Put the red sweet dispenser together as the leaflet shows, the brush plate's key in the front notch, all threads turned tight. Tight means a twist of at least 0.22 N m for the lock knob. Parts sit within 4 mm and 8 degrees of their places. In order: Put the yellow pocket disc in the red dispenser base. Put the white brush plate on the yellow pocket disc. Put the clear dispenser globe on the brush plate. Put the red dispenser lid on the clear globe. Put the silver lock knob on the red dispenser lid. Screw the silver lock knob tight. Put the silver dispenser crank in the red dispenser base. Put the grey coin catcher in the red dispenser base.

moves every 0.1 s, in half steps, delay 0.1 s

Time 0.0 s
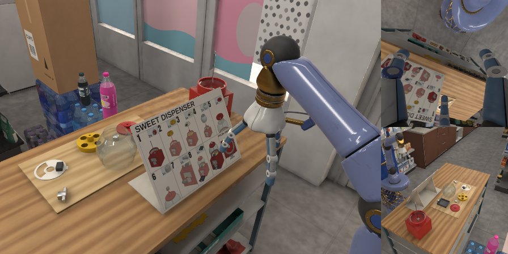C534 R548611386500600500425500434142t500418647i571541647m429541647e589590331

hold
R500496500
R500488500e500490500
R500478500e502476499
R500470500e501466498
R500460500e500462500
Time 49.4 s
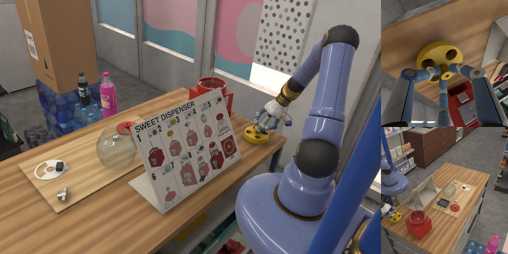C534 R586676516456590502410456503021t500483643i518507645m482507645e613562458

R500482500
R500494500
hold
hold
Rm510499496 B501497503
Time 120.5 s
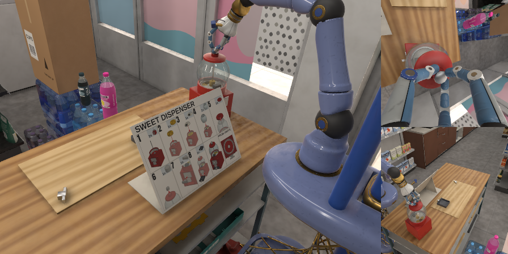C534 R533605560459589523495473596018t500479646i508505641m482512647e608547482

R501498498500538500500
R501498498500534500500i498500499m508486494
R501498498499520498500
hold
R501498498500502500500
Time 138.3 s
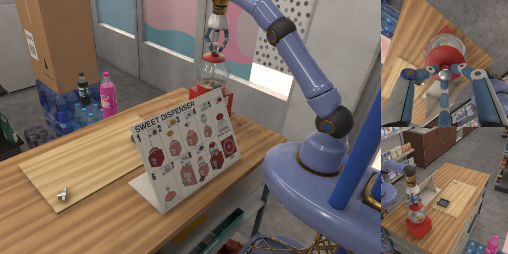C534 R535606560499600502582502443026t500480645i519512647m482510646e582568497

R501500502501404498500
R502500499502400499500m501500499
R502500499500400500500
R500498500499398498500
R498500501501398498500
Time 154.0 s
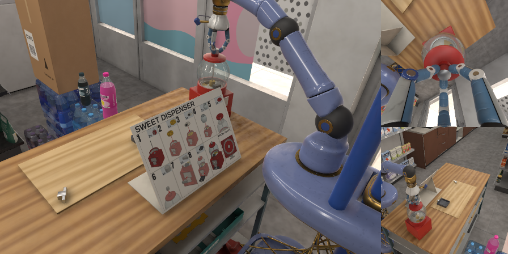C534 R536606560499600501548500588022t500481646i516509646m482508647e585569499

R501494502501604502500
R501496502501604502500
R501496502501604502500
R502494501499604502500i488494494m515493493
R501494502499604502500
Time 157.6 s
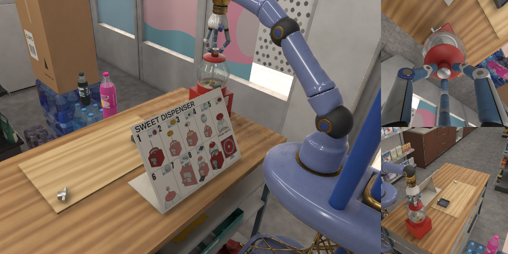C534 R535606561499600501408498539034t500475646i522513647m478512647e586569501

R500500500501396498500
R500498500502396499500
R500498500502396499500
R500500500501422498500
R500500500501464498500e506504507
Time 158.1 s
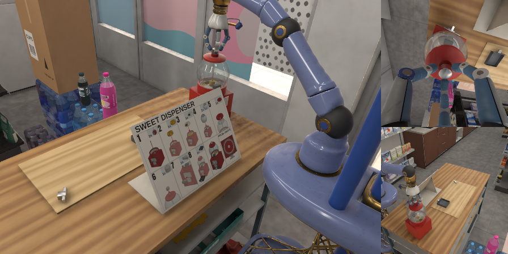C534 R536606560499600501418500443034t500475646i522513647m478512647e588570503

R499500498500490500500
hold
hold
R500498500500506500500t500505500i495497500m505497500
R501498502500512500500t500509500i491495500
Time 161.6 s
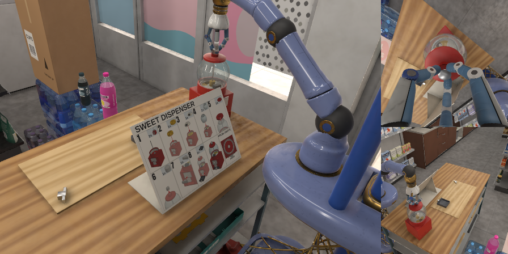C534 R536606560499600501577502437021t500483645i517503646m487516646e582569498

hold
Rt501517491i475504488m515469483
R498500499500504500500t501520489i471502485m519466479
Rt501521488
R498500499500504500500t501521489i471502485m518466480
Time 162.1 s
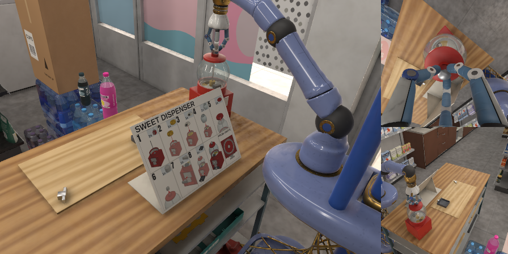C534 R536606561499600501577502436020t500483645i516505645m485515646e582569498

Rt501521488i471503485
R498500499500504500500
R498500499500506500500
R498500499501508502500t501520489i472502486m519467479
R496500499501510502500
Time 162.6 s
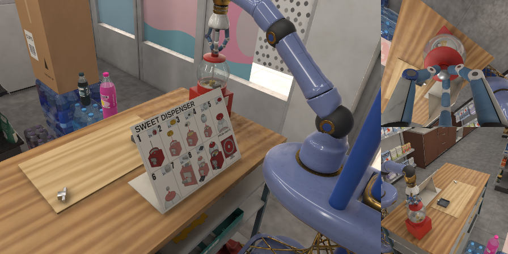C534 R536606561499600501576501435020t500482645i513509645m484513647e582570498

R496500499500510500500i479494488
R496502501500508500500t500523487i493485494m523473479
R502502499500508500500t500520490i499478495m522505492
R501500498500508500500
hold
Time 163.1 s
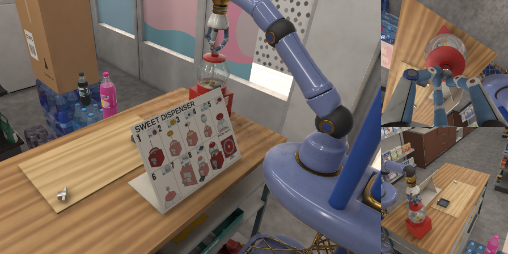C534 R535606560498600501570502429017t500484645i491517636m491488637e582569498

R502502501500502500500t500522489i498477494m520505493
Rt500522488i497477493m521504492
hold
R500500500500500500500t500523487i496476492
Rt500524486m522504490
hold
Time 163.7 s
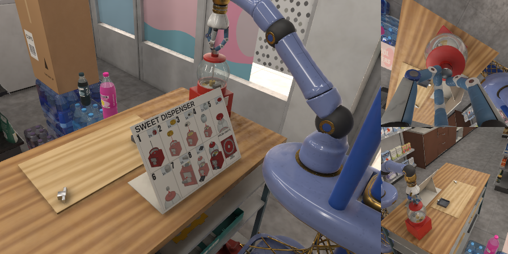C534 R535605560498600501569502428016t500485647i491517638m492489639e582570498

hold
R500500500
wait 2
Rt500523486m521504489
Ri496475490
hold
Rt500522487m520504489
hold
Rm520505489
Rt500519489i495480492m515502491
R504504499500498500500t500506495i505486500m504509499
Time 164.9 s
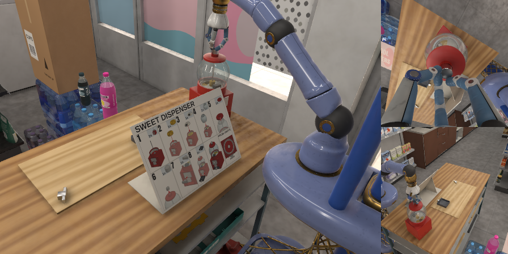C534 R535605560498600501569502428016t500485647i491517638m492489639e581570498

R504506499t500492499i520495506m489517505
Rt500487501i529501509m481522508
R502504501501498498500t500487501i534502510m479525509
R506504507501496498500t500493501i535504510m486522506
R503506510500494500500t500499500i534502509m498509502
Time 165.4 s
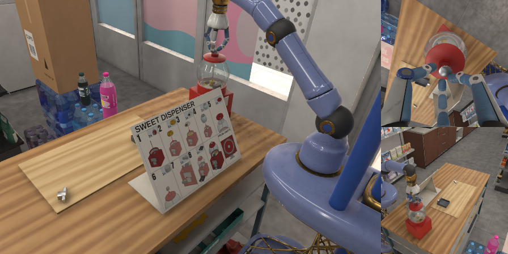C534 R535605559499600502571502429034t500472647i508518642m474510646e581569497

R499502502500490500500t500502500i516496503m504502500
R499498498500480500500i499495500m505497500
R500500500500466500500i492496499
R501500502502454499500t500501500i491498499m502498500
R502500499502448499500
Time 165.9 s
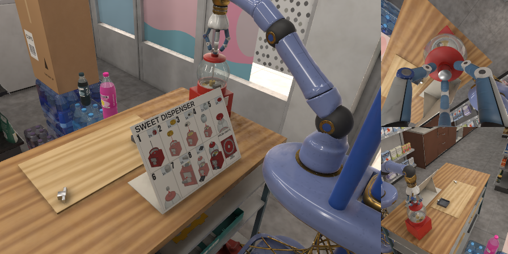C534 R535606561499600501584502446040t500473647i526514647m477515647e582570498

R501500498500444500500t500501500m501498500
R501500502500442500500m501499500
R501500502502442499500
R500500500502442499500
R500502500502446499500
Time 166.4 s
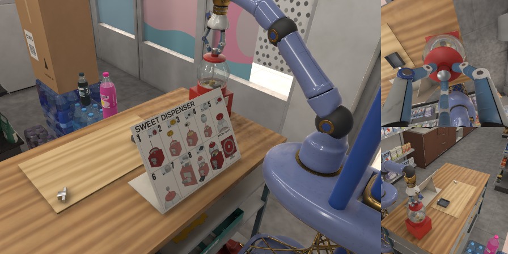C534 R536606561498600502600502498035t500474647i522513647m478513647e583568498

R502506501501456498500
R502504499500470500500
hold
R502500499500498500500
hold
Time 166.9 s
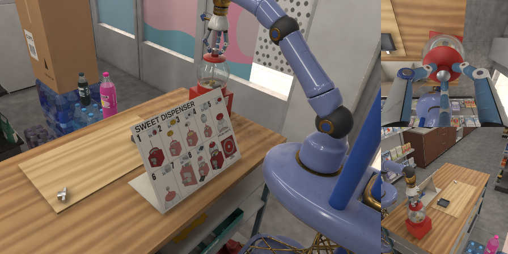C534 R536607560498600502596501527035t500474647i522513647m478513647e584567498

hold
R498498501t500505500i495497500m505497500
R496498501m509495500
Rt500505500i495497500m504497500
R498498501t500505500i495497500m500500499
R496498501t500505500i495497500m500500499
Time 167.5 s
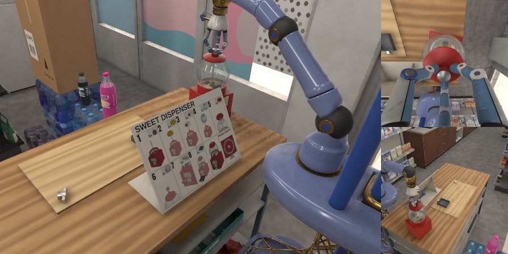C534 R535607561498600502596501527026t500479647i518510647m481511648e584568498

Rt500503498i496497497m507495497
Rt500505497i492495495m514491494
Rt500508496i489494493m518489492
Rt500510496i487494493m519488491
Rt500511494i484493491m520488489
Rt500512494i482492490m522486488
Rt500513493i482491489m523486486
hold
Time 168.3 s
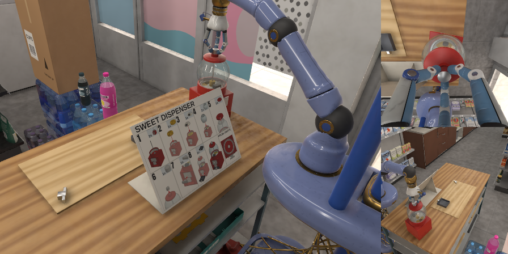C534 R535607561499600501596501526020t500483645i514507646m482511647e583569498

Rm523486487
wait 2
R500496500500502500500i482493490
R500496500500506500500
R500496500501508502500t500510495i484495492m520487489
R500496500501510502500t500508496i486496493m518488491
R498496501500512500500i487497493m516488491
R498496501502512499500t500509496i486497493m518487490
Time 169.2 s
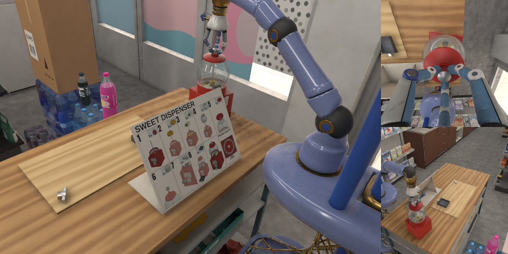C534 R535607561499600501598501521020t500483646i514507646m482512647e583569499

R500498500502512501500t500510495i483496491m520485488
R500498500501512502500t500512494i481495490m521484487
R498496501500512500500i480495489m522483486
R498496501500512500500t500513494m521482487
R498496501501512502500i479496490m520482487
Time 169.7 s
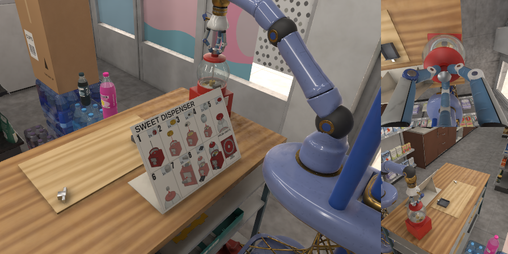C534 R535607561499600501600501510020t500483645i515506646m483513647e583569498

R500496500501512502500
R500496500500510500500t500512494i479498489m519480486
R498496501500506500500
R498496501501506502500
Ri478500490m519479486
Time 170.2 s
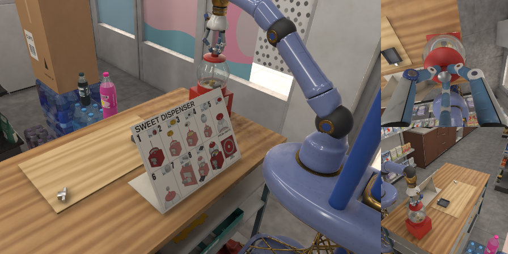C534 R535607561499600501600501501020t500483646i515506645m484514647e583569498

R498496501502504499500
R498496499502506499500i478501490m518478486
hold
R500496500501504502500m518477486
R500496500501506502500
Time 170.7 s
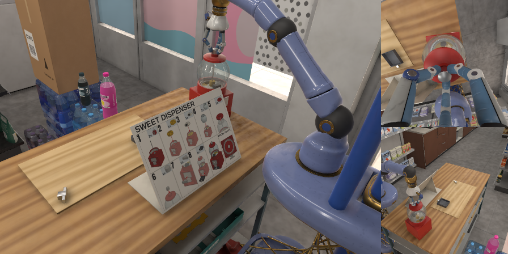C534 R535607561499600502600501498020t500483645i515506646m484514647e583569498

R498496499500506500500i477503490m517476486
R498496499500506500500
Rm517475485
R499500498500498500500
hold
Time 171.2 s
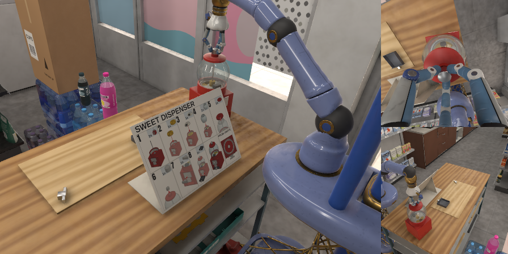C534 R535607561499600502600501494020t500483645i515506646m484514647e583569498

Rm517474485
hold
hold
R500498500500504500500t500509496i484502493m513481490
Rt500503499i495501499m504494498
Rt500499500i501500500m499500500
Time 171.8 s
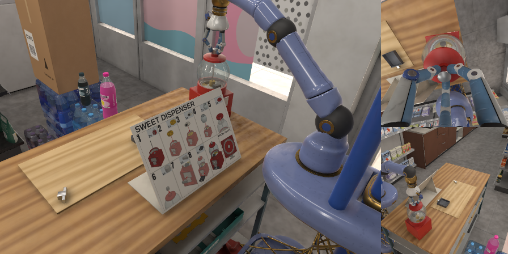C534 R535607561499600501600501496020t500483646i515505646m484514647e582569498

Rt500499500i501501500m499500500
Rt500498500i501502500m498500500
R499496498502500501500t500498500i501502500m498500500
R496472493511496509500t500493500i506506500m494501500
R492450486518486514500t500488500i512510500m488503499
R481460468515466508500t500483500i516512500m483505498
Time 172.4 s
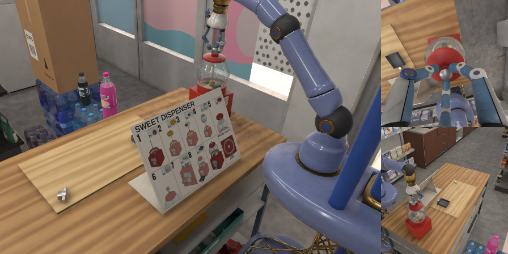C534 R534603560495600507600506498032t500477646i520509646m479516647e584565495

R465488456506448498500t500482500i516511500m484507499
R458504453502442493500t500483500i515509500m486507500
R458508453502440493500m492504500
R463516454503440495500
R466526458503440495500
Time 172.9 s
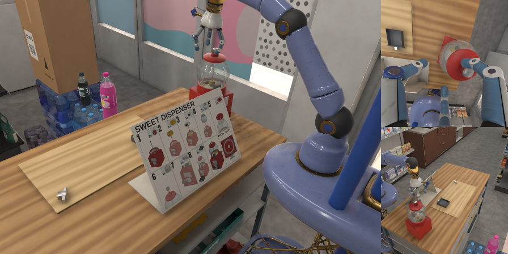C534 R525601548492599509588503547078t500453646i540523646m459524646e585559487

R471538462501440496500
R472546466501440496500
R475548468503440495500
R475550468501440498500
R475550468501442498500
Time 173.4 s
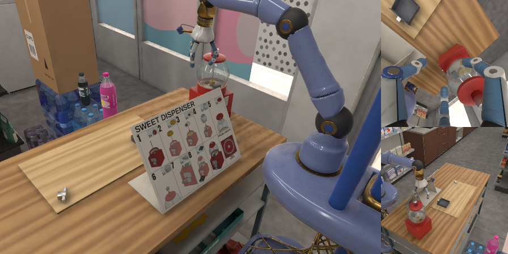C534 R516613538492599507547498588080t500452646i542524646m458524646e584558483

R475550469503442495500
R473552468503440495500
R473552468501440498500
R475550468501442498500
R475550468501442498500
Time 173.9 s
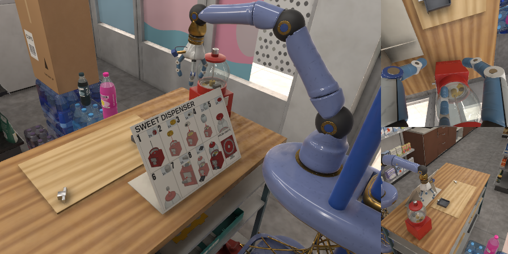C534 R509628529493600504491495599080t500452646i542524646m458524646e582559483

R475552468501440498500
R475552468501440498500
R475550468504440499500
R475552468502440499500
R475552468502440499500
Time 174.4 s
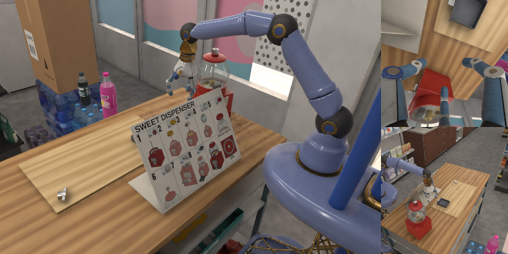C534 R502642520493600503437494578080t500452646i542524646m458524646e578563484

R475552469502440499500
R475552468502440499500
R475552468502442499500
R475552468502442499500e479530516
R475550468502440499500
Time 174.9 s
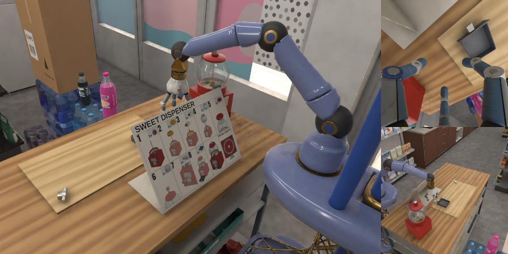C534 R494657511494600501405494530080t500452646i542524646m458524646e572569486

R475550469500442500500
R475548469499444498500
R479540475502452499500
R485528481502466501500
R493514489500482500500
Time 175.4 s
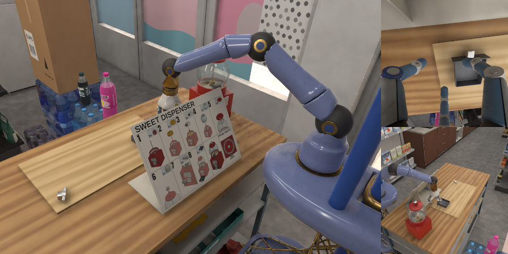C534 R488670503495600499402495479080t500452646i542524646m458524646e566578489

hold
hold
hold
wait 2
B500503500
B500508500
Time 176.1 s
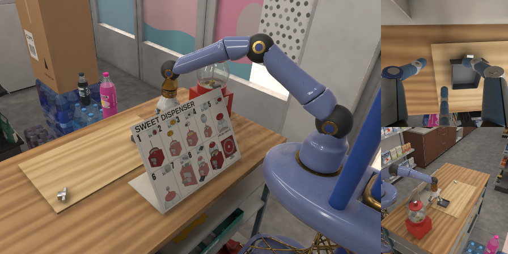C534 R487671502495600498403495475080t500452646i542524646m458524646e565580489

B500513500
B500518500
B499523500
B499528500
B500532499
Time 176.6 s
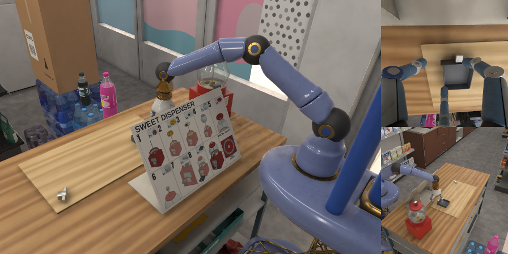C534 R482671496495600498403495475080t500452646i542524646m458524646e559580483

B500537499
B499541500
B499544500
B499546500
B499549499
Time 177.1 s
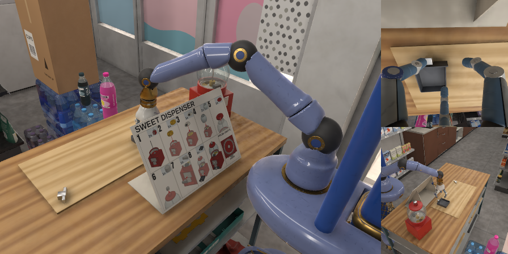C534 R468671480495600498403495475080t500452646i542524646m458524646e545580468

B499550499
B499551500
B500551500
B500551499
B499551499
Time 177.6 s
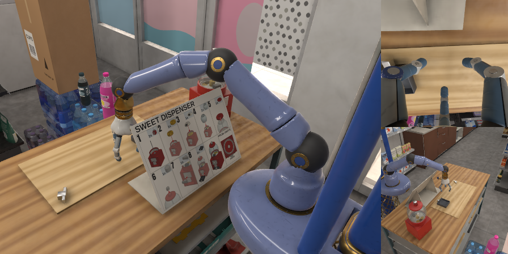C534 R449671460495600498403495475080t500452646i542524646m458524646e526580447

B499549500
B499548500
B499545500
B499543499
B500539499
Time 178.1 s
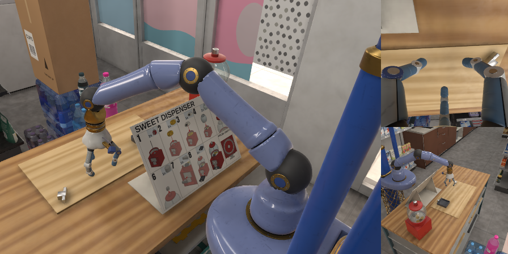C534 R431671440495600498403495475080t500452646i542524646m458524646e508580427

B500535500
B499530500
B499526500
B500522500
B500516500
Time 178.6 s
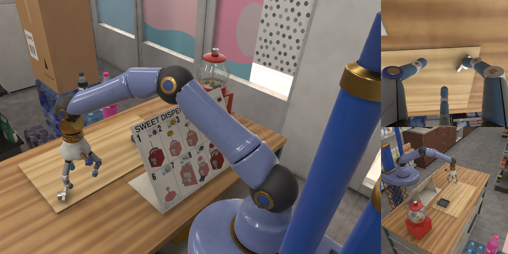C534 R419671426495600498403495475080t500452646i542524646m458524646e496580413

B500511500
hold
hold
hold
hold
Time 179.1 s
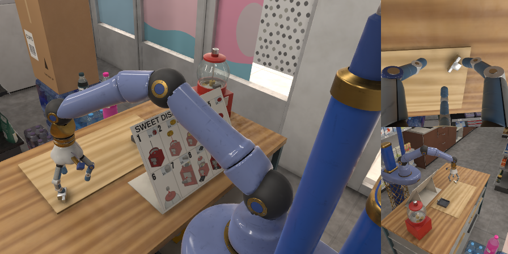C534 R415671423495600498403495475080t500452646i542524646m458524646e493580409

hold
hold
R499502498
R491514490
R486530485
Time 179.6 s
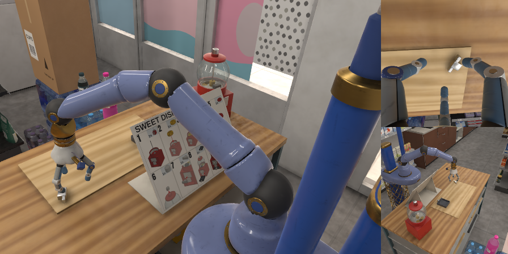C534 R415671423495600498403495475080t500452646i542524646m458524646e492580409

R489540491501500502500
R497542497
R500540500
R500538500
R500522500
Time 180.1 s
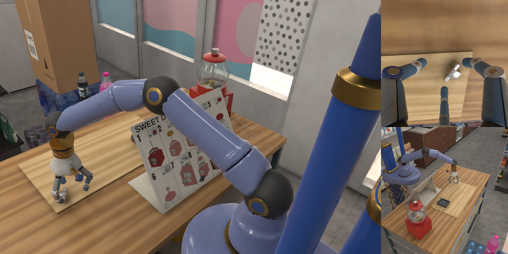C534 R413682421495600498403495475080t500452646i542524646m458524646e489586409

hold
hold
hold
Rt500503500i497499500m503499500
Rt500508500i493496500m507496500
Rt500512500i489494500m510494500
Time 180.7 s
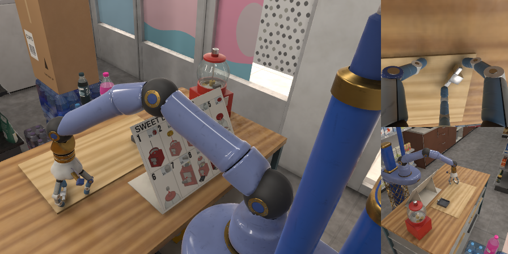C534 R413684421495600498403494475079t500453646i541523646m458524646e488587410

Rt500512500i490494500m510494500
Rt500510500i494497500
Rt500500499i496499499m504499499
Rt500501498i490496497m510496497
Rt500506497i484492495m516492495
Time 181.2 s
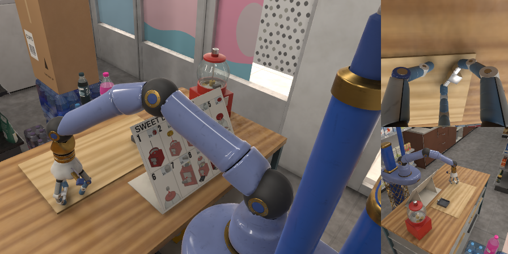C534 R413684421495600498403494475059t500467646i535519647m465519647e488587410

Rt500508498i483492495m517492495
hold
hold
hold
hold
hold
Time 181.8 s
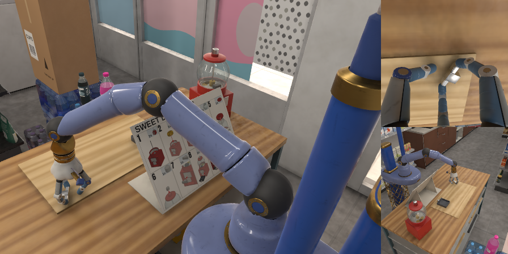C534 R413684421495600498403494475051t500474643i534513646m466514645e488587410

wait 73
R500472500500502500500
R500442500
R502422499502508499500
R500412500502516499500
R498398499500522500500
